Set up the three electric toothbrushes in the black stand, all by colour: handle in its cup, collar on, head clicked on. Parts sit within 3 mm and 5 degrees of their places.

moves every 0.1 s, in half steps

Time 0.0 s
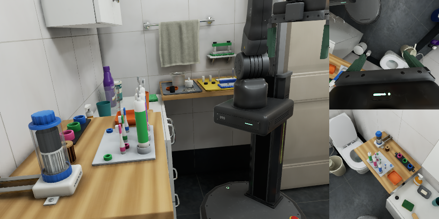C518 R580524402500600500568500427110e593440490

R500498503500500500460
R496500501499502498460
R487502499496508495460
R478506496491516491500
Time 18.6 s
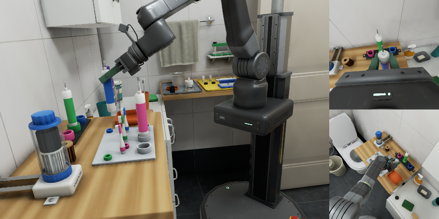C518 R444537446415552503503500600027e555447489

R407502542
R406504541
R408506540
R413508536500502503500
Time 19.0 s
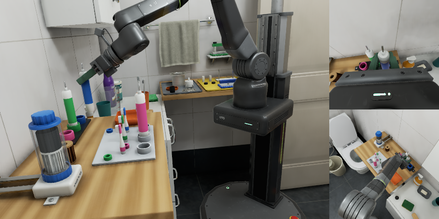C518 R423539455414552503504500600027e542452491

R429512529
R450514519
R474510512500500500500
R490506503
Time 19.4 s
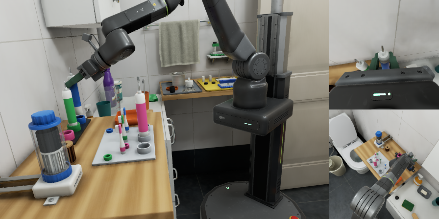C518 R413542459414551504504500600027e533457492

R498502501
hold
hold
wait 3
R506496498
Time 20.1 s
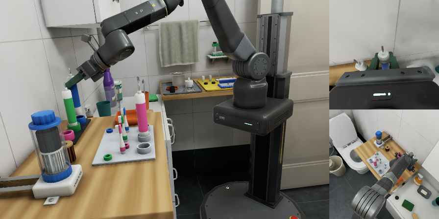C518 R413542459414551504504500600027e532458492

hold
hold
hold
R503502498
R503510498
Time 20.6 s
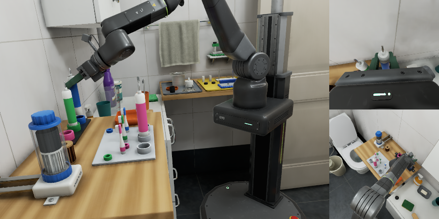C518 R413542458414551504504500600027e533458491

R503524500
R503536500
R503532500
R504520499
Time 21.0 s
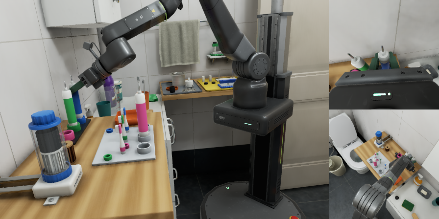C518 R413549458414551504504500600027e530460490

R504508499
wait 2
R503500500500500500525
hold
R503498500
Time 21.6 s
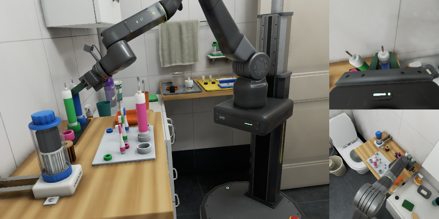C518 R413550458414551504504500600027e529461489

hold
hold
R506496501
R517492500
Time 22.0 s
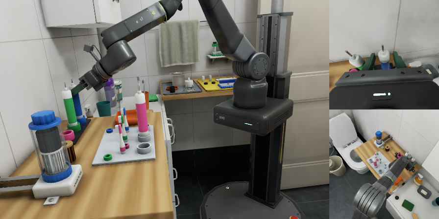C518 R413550458414551504504500600052e530460489

R536486499500498500500
R565482495
R590478492500496500500
R604476484500494500500
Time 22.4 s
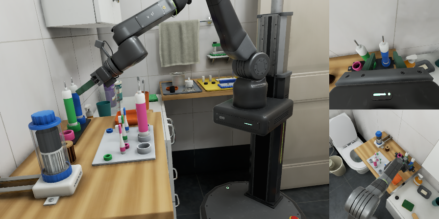C518 R426547457414551502502500600052e539454490

R606478480500494500500
R606482473500494500500
R604484467499492498500
R602486461500492497500
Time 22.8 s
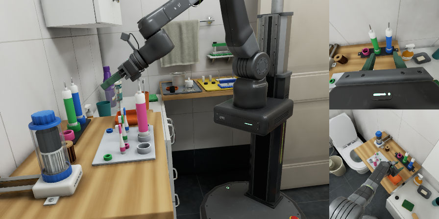C518 R448543451414551497497500600052e555446491

R600488455500492500500
R596490445500492500500
R592492439500492500500
R586494431500494500500
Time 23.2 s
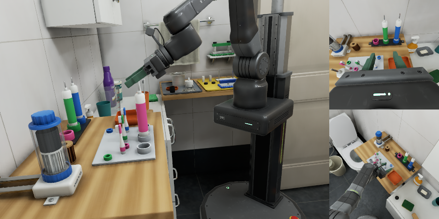C518 R469541440414551492491500600052e566443491

R578496424500494500500
R568504416502494499500
R556508413500494500500
R537512421499494498500
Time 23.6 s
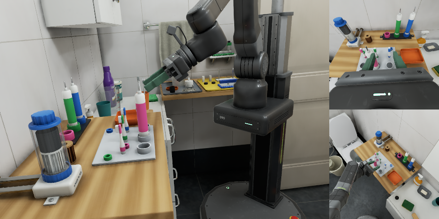C518 R484541422415551489487500599052e570444484

R520512439
R507508463
R503506483
R499502496
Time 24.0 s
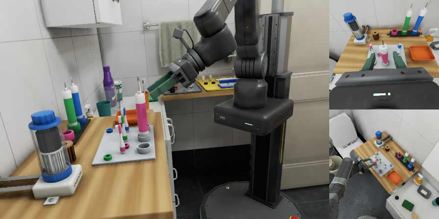C518 R487544413415552488486500599052e569446478

hold
R501498502
hold
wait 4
R499500506
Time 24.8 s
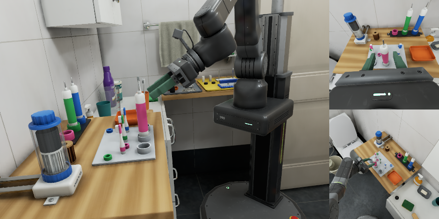C518 R487544413415552488485500599052e569446478

hold
hold
hold
R487508499
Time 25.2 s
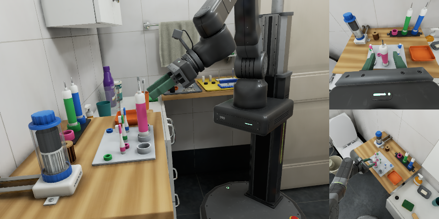C518 R486544413415552487485500599052e569446478

R470516497
R458524496
R455524496500498503500
R466518497
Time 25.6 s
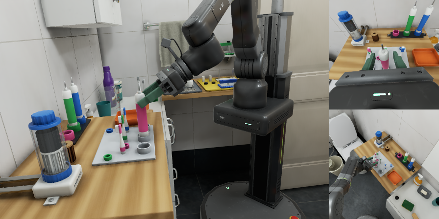C518 R477549412415551487485500599052e563449474

R482510498500500500460
R494502499500500500460
R501500502500500500460
hold
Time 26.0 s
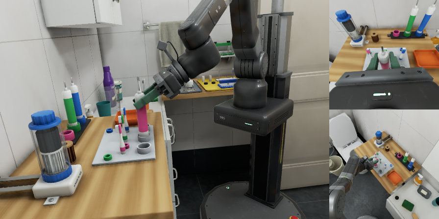C518 R476550411415551487485500599027e561450472

R501498502500500500469
hold
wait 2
R501494502
R501472502
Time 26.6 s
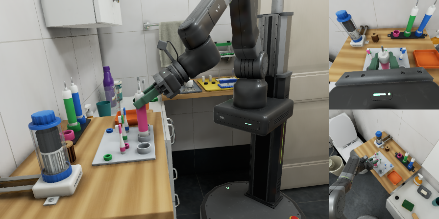C518 R476549411415551487485500599027e561450473

R499446506
R486430518
R468428528
R444434535
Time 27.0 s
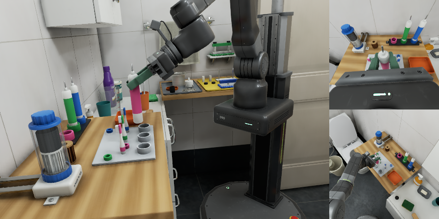C518 R471535415415551487485500599027e564446481

R425446537
R412462532
R404478525498502501500
R400494518
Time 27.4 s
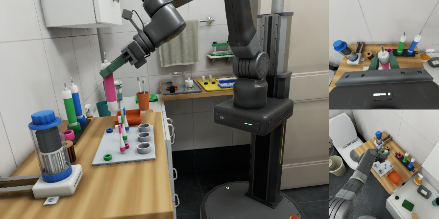C518 R454529421415551487485500599027e558447485

R399506511
R400516508
R403524509
R406532506
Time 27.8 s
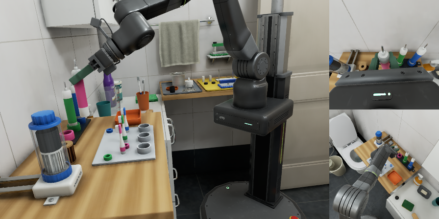C518 R429533423415551488486500599027e544454482

R415538505
R435538502500502500500
R456532500
R477520499
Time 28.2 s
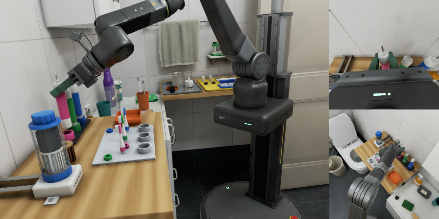C518 R415541423415552489487500599027e531463479

R490510500
R498502501
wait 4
R504498499
hold
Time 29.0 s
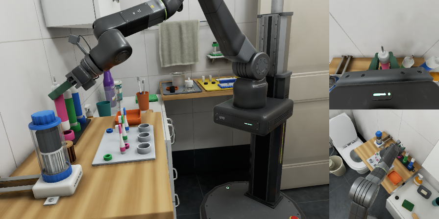C518 R414542423415552488487500599027e530464479

R504498499
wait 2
R503502500
R503508500
R502524499
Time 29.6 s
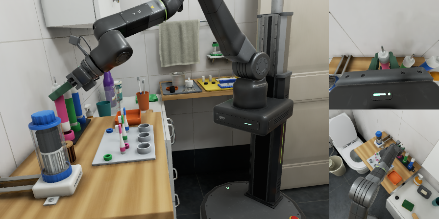C518 R415543423415551488487500599027e529464478

R502536499
R503532500
R503520500
R503508500
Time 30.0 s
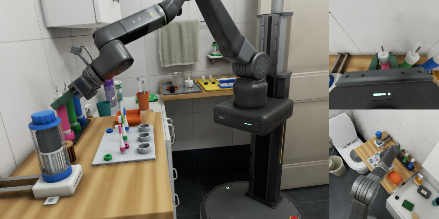C518 R415549423415551488487500599027e527467477

hold
hold
R503498500500500500525
hold
hold
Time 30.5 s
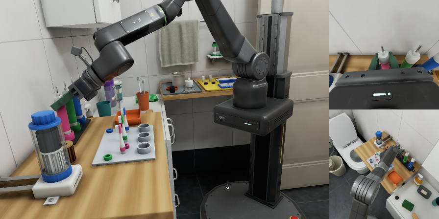C518 R415550423415551488487500599028e527467476

hold
hold
R504496502
R511490502
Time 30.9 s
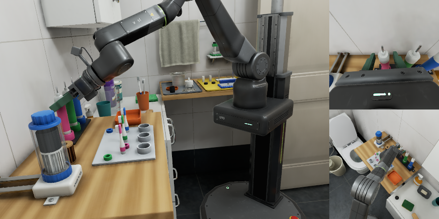C518 R415550423415551488487500599052e527467476

R520486503498502501500
R525482504500504500500
R527480503501506502500
R528476502500508500500
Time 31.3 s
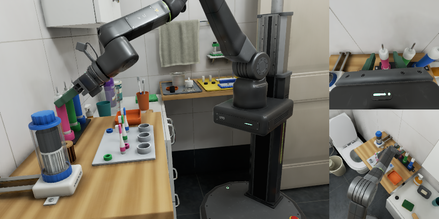C518 R419547423414551491489500599052e531464477

R532474497500508500500
R549466482500514500500
R567462466500520500477
R575468446500526500500
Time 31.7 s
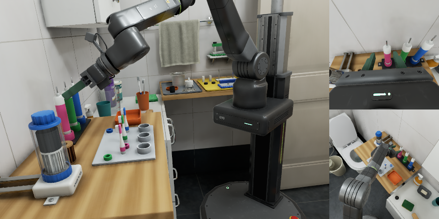C518 R429540419414551499499501600052e539460474

R572480433500532500500
R567500422502534499500
R562514418502534499500
R559530421500536500500
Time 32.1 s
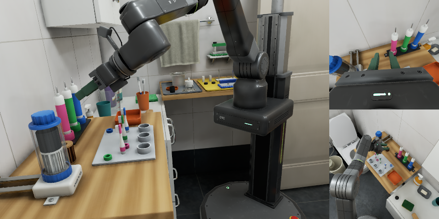C518 R443540403417552520523500597029e543466459

R557542425501536502500
R551556431501534502500
R548568440500532500500
R544582456500528500500
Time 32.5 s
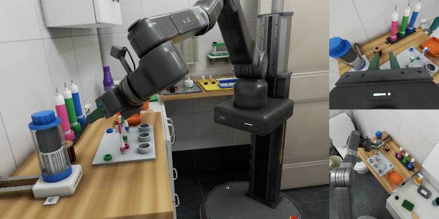C518 R455551388424551541547500588029e542484440

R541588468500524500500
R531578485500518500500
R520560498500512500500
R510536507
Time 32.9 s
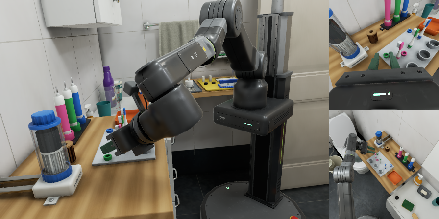C518 R461567383430551551559500581029e541499431

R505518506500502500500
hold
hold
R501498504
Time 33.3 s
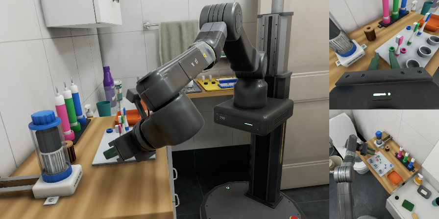C518 R462571384431551552560499580029e540500430

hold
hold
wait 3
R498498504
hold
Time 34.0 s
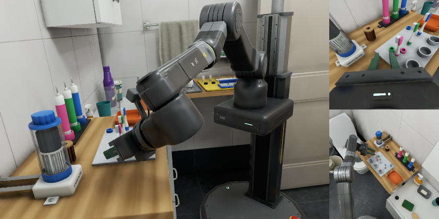C518 R462571384431551552560499580029e540500430

hold
hold
R510494500498496501500
R519488499498490501500
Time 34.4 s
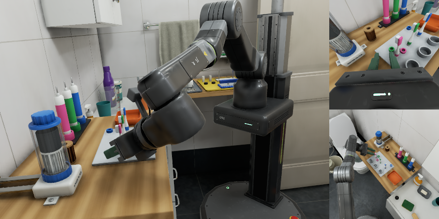C518 R463570384430551550558500581029e541499430

R532482499500480503500
R537480503500470503500
R536478509500466503500
R531480515501464504500
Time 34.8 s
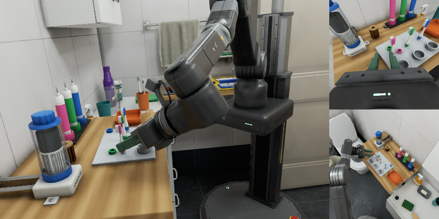C518 R470566385420549534539501592029e548485435

R526486518501464504500
R521488522500464503500
R514490527500464503500
R511492529501464504500
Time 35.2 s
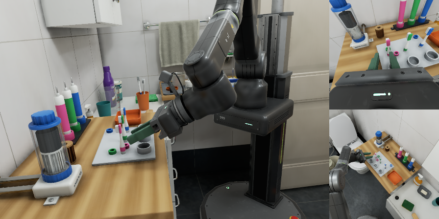C518 R474564389412546510513502599029e554472444

R508496529499464506500
R505498528498464504500
R504500529500464503500
R502502530501464504500
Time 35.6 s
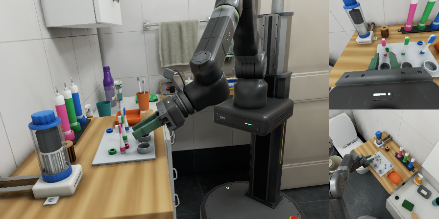C518 R475564395411543486485502599029e556464452

R498506531501464504500
R496508532501466504500
R495514534501466504500
R491518531499466506500
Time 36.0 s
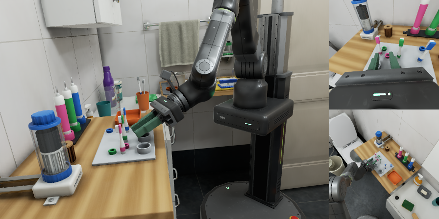C518 R474567402417541463460501592029e555461457

R489520525500470503500
R489520515500478503500
R493516507500486503500
R497510502
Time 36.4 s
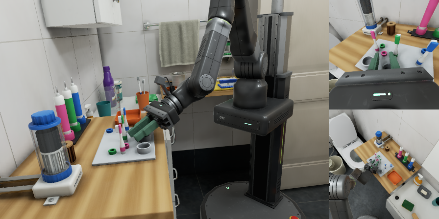C518 R472571404422540451447501585029e551463457

R498502501
hold
R501498502
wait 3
R492502496500498500500
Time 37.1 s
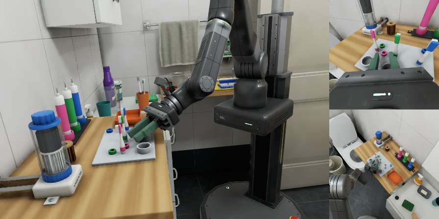C518 R472572404422539451447500585029e550463456

R482508488
R475512486
R477512485
R483508490
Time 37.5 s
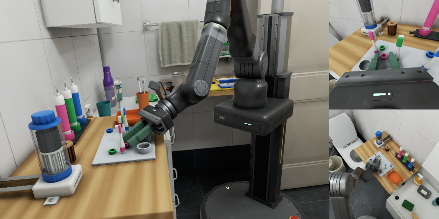C518 R467574401423539450446500584029e547467454

R491504494501500502471
hold
R500498500498498501500
hold
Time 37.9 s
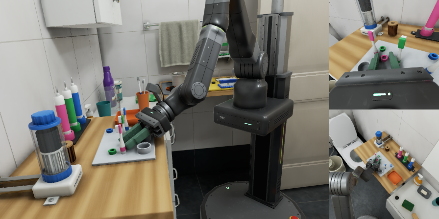C518 R466575400422539450446500584029e546468454

R500498503500500500500
hold
hold
hold
hold
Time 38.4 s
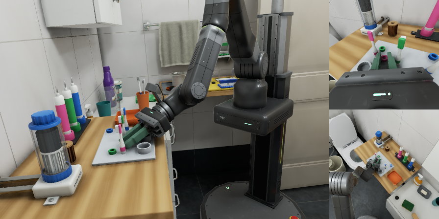C518 R466575400423539450446500584019e546468454

R501490502
R504480502
R510460503500504500500
R514440502500506500500
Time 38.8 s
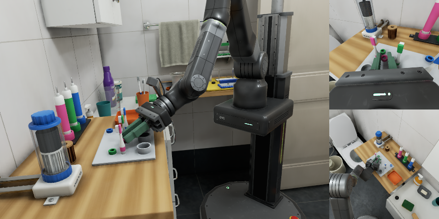C518 R467569400422539452447500585019e548465456

R514420505500510500500
R506406508500512500500
R484404512500514500500
R456412517499516498500
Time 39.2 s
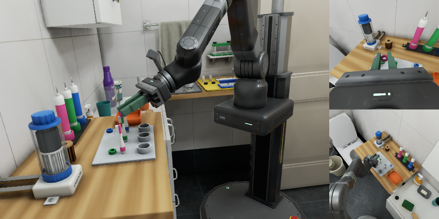C518 R465549402417539459456500590019e556454468

R430428523499518498500
R417442528500520500500
R410454533500520500500
R408462537500520500500
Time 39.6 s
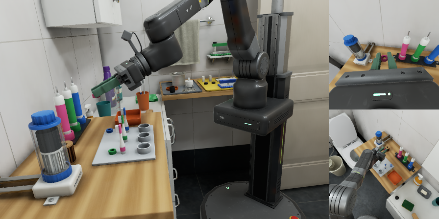C518 R447538408412539472469500595019e551453475

R406464541500518500500
R407468542500518500500
R410470546501516502500
R416472548501514502500
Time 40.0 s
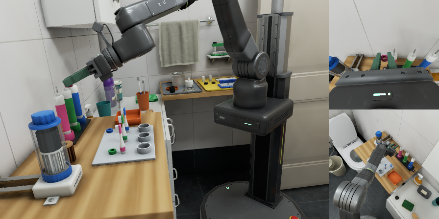C518 R426531417410539483482500598019e542456477

R433480544500510500500
R452490532498506501500
R474500519
R489504508501502502500
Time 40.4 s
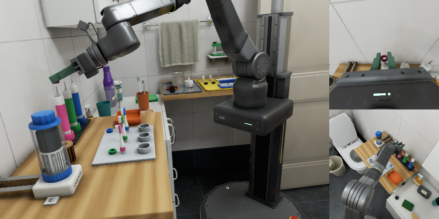C518 R417530423409539487486500599019e537459479

hold
hold
hold
R503500500
hold
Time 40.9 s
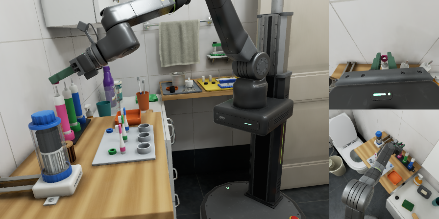C518 R417531423409539488486500599019e536459479

R503502500
R504506499498500501500
R504514499
R503524500
